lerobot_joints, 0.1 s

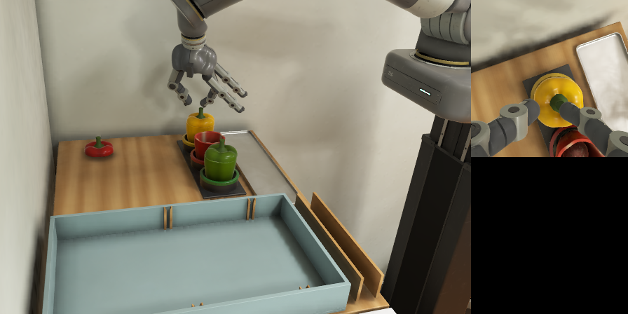R joints -21 70 -66 97 37 61 128, 554 -313 153, -13 -32 -94, -92 39 -1, 21, tips 0 -23 176, 30 124 158, 0 21 178, -30 122 159. Torso joints 880. Camera 835 862 596, -29 -84 -45, -95 29 7
{"j1.pos": -20.6, "j2.pos": 69.9, "j3.pos": -66.2, "j4.pos": 96.7, "j5.pos": 36.6, "j6.pos": 61.1, "j7.pos": 128.3, "grip.pos": 14, "thumb_x.pos": 0.0, "thumb_y.pos": -23.1, "thumb_z.pos": 175.9, "index_x.pos": 30.3, "index_y.pos": 123.9, "index_z.pos": 157.8, "middle_x.pos": 0.0, "middle_y.pos": 21.4, "middle_z.pos": 178.5, "ring_x.pos": -30.3, "ring_y.pos": 122.1, "ring_z.pos": 159.4, "t1.pos": 880.5}

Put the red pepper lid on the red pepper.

{"j1.pos": -18.9, "j2.pos": 71.9, "j3.pos": -66.2, "j4.pos": 88.5, "j5.pos": 33.8, "j6.pos": 63.8, "j7.pos": 129.0, "grip.pos": 14, "thumb_x.pos": 0.0, "thumb_y.pos": -22.7, "thumb_z.pos": 175.8, "index_x.pos": 30.3, "index_y.pos": 124.3, "index_z.pos": 157.1, "middle_x.pos": 0.0, "middle_y.pos": 20.9, "middle_z.pos": 178.4, "ring_x.pos": -30.3, "ring_y.pos": 125.6, "ring_z.pos": 155.8, "t1.pos": 880.3}
